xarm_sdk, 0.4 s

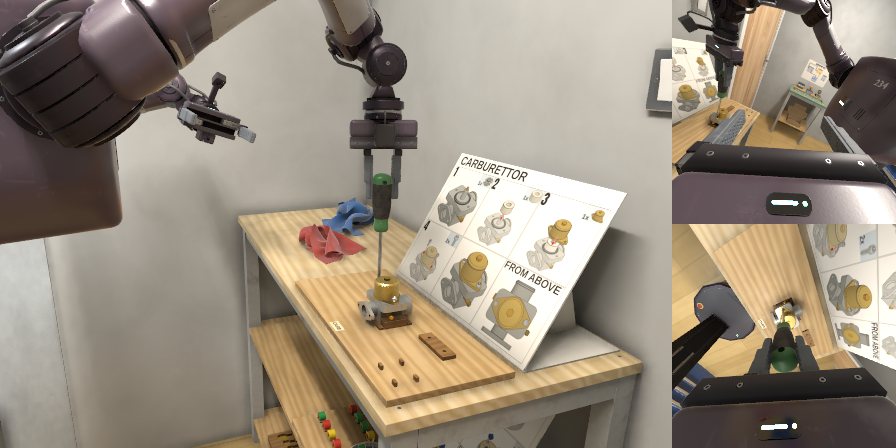R 551 -111 234, -7 -10 -99, 82 -58 0, 32. L 391 178 326, -14 -99 -7, -94 11 33, 110. Base. Camera -20 -769 427, 56 78 -28, 81 -58 1
right.set_servo_cartesian([551.2, -111.4, 234.1, 179.8, 7.2, 54.6])
right.set_gripper_position(250)
left.set_servo_cartesian([390.8, 178.4, 326.5, 101.8, -70.4, -19.4])
left.set_gripper_position(850)
base.move(0.0, 0.0, 0.0)

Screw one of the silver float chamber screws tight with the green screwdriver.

right.set_servo_cartesian([553.3, -115.5, 232.5, 179.9, 7.1, 3.3])
right.set_gripper_position(0)
left.set_servo_cartesian([391.1, 178.0, 326.5, 101.9, -70.4, -19.6])
base.move(-0.1, 0.0, 0.0)
